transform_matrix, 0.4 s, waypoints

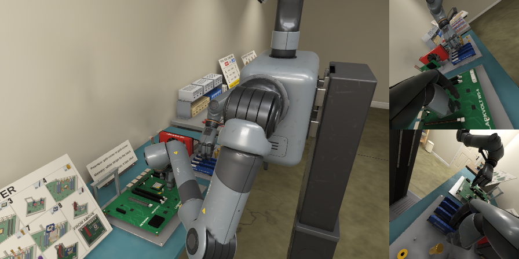R 355 -297 40, 0 1 -100, 5 100 1, 15, tips 17 31 124, 25 63 125, 6 62 125, -13 40 67. L 394 8 67, 0 0 -100, -30 95 0, 0, tips 17 -37 124, 24 -56 125, 6 -44 75, -13 -40 67. Base. Camera -33 741 702, 37 -83 -43, -91 -41 0
right matrix: -0.999 0.052 0.000 0.355 0.052 0.999 0.005 -0.297 0.001 0.005 -1.000 0.040; gripper: 0.015; thumb: 0.017 0.031 0.124; index: 0.025 0.063 0.125; middle: 0.006 0.062 0.125; ring: -0.013 0.040 0.067
left matrix: -0.954 -0.300 -0.002 0.394 -0.300 0.954 0.000 0.008 0.002 0.000 -1.000 0.067; gripper: 0.000; thumb: 0.017 -0.037 0.124; index: 0.024 -0.056 0.125; middle: 0.006 -0.044 0.075; ring: -0.013 -0.040 0.067
base: 0.000 0.000 0.000

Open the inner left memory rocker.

right matrix: -0.999 0.054 -0.006 0.355 0.054 0.999 -0.002 -0.298 0.006 -0.003 -1.000 0.036; gripper: 0.016; thumb: 0.017 0.030 0.123; index: 0.025 0.062 0.124; middle: 0.006 0.065 0.126; ring: -0.013 0.039 0.067
left matrix: -0.954 -0.300 -0.006 0.397 -0.300 0.954 0.002 0.049 0.005 0.004 -1.000 0.055; thumb: 0.016 -0.036 0.124; index: 0.024 -0.057 0.125; middle: 0.006 -0.044 0.076
